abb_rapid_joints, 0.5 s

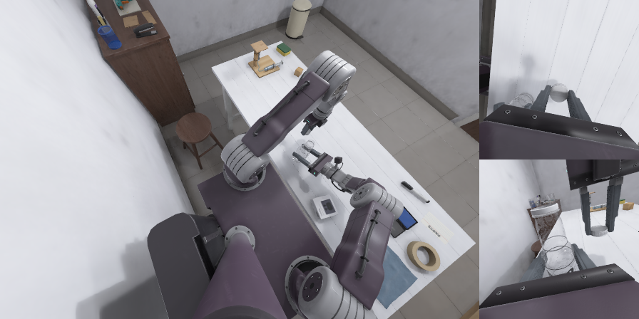R joints -20 93 62 90 73 26, 402 203 76, -21 94 -26, 98 22 0, 59. L joints 11 58 84 0 37 81, 497 276 92, 1 0 -100, 100 5 1, 40. Torso joints 690. Camera -31 51 826, 17 32 -93, 88 -48 0
T_ROB_R: MoveAbsJ [-20.0,93.2,61.6,90.0,73.3,26.0], vmax, fine, tool0;
T_ROB_R: g_MoveTo 58.6;
T_ROB_L: MoveAbsJ [11.3,57.6,84.5,-0.1,37.0,81.4], vmax, fine, tool0;
T_ROB_L: g_MoveTo 40.0;
Set_torso [690.2];

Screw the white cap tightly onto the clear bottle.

T_ROB_R: MoveAbsJ [-20.0,93.2,61.6,90.1,73.2,26.1], vmax, fine, tool0;
T_ROB_R: g_MoveTo 49.0;
T_ROB_L: MoveAbsJ [5.0,30.3,101.4,-0.3,48.2,141.4], vmax, fine, tool0;
T_ROB_L: g_MoveTo 30.2;
